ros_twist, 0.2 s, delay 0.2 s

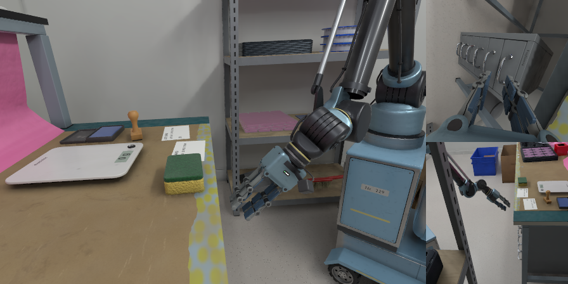R 448 741 629, 49 50 -71, 50 50 70, 34. Camera 159 1146 981, 64 -68 -36, -74 -67 -4

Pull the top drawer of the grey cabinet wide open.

twist: {linear: {x: 0.000, y: 0.000, z: 0.000}, angular: {x: 0.00, y: 0.00, z: 0.00}}
gripper: {position: 0.034}
